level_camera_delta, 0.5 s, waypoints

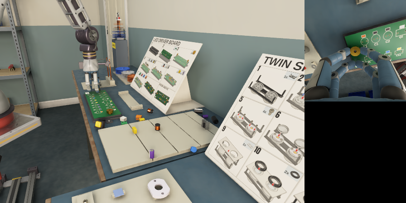R -288 305 937, 1 100 0, 18 0 -98, 20, tips 18 -18 146, 18 18 146, -18 7 142, -18 -7 142. Base. Camera 339, 0 37 93, 100 0 0

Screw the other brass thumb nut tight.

R500500509500556500485t500511496i500485495m500498499r500502499 B500500500
